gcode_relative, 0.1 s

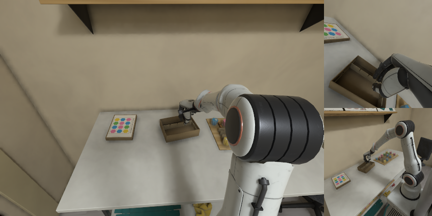R 693 -19 98, 10 1 -100, 97 21 10, 11, tips 21 50 176, 34 83 178, 9 83 178, -14 57 89, -31 56 80. Base. Camera 28 152 699, 80 -4 -60, -5 -100 0

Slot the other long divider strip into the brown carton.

G91 G1 X-7.4 Y-22.5 Z1.7 A0.1 B0.1 C-0.3 S11.7
M100 (little) 0.7 -0.2 1.6
